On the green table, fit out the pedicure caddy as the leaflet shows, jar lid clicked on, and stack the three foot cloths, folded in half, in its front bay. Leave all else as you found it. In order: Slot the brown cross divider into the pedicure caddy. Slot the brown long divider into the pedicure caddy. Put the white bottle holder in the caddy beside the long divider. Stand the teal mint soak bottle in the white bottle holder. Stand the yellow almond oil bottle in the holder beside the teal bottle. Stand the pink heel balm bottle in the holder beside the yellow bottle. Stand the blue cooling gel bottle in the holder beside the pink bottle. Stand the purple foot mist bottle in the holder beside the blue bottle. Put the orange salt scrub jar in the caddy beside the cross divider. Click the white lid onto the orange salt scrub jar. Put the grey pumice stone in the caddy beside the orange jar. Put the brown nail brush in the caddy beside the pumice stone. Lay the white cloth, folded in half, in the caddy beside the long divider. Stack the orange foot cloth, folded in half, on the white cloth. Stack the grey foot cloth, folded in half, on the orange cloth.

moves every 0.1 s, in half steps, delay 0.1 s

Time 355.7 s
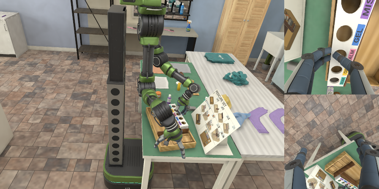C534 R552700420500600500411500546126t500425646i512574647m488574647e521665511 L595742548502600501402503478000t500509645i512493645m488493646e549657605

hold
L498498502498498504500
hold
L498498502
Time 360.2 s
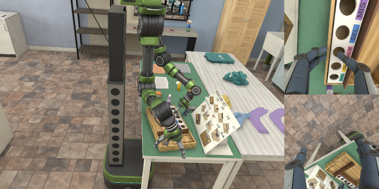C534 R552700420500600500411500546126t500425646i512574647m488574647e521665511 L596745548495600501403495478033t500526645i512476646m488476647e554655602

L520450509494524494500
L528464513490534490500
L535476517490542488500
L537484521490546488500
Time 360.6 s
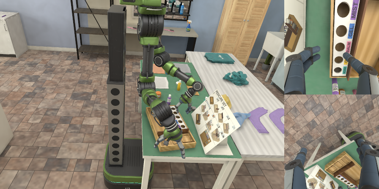C534 R552700420500600500411500546126t500425646i512574647m488574647e521665511 L598737549498600498401498489059t500539645i512463647m488463647e552656604

L537492525490548488500
L535496529490548486500
L533500531492548486500
L529502533492548486500
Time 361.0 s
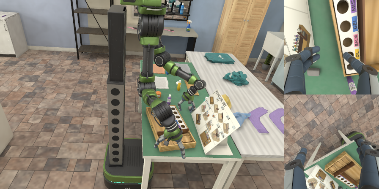C534 R552700420500600500411500546126t500425646i512574647m488574647e521665511 L605735552503600491401504514059t500539645i512462647m488462647e553656605

L529504533494548488500
L527504535494548490500
L525504535496548490500
L523504537496548490500
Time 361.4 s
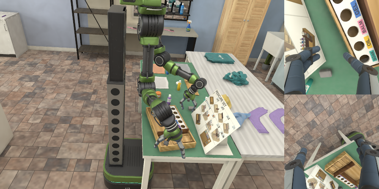C534 R552700420500600500411500546126t500425646i512574647m488574647e521665511 L610736557507599485409512540059t500539645i512462647m488462647e554656606

L521504537498550492500
L519504539498550492500
L519500539498550494500
L519498539498550496500
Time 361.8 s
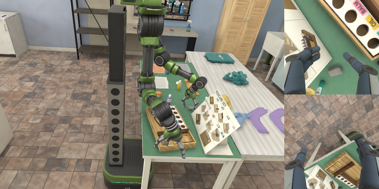C534 R552700420500600500411500546126t500425646i512574647m488574647e521665511 L614737563507598481424517562059t500539645i512462647m488462647e554657608

L519496541500550496500
L517494541500550498500
L517490541500550498500
L519486541500550498500
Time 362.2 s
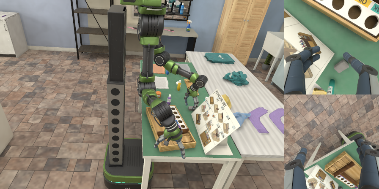C534 R552700420500600500411500546126t500425646i512574647m488574647e521665510 L617736569503598479444519581059t500539645i512462647m488462647e553657610

L519484541500550500500
L520482543502550500500
L522482543502550500500
L524480543502550500500
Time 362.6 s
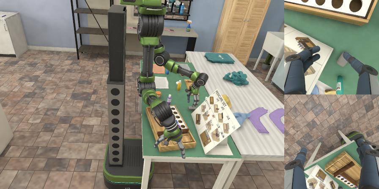C534 R552700420500600500411500546126t500425646i512574647m488574647e521665510 L620734575497598478469520593059t500539645i512462647m488462647e554657612

L525478541502550500500
L527476541502550500500
L529476541502550500500
L533474539502550498500
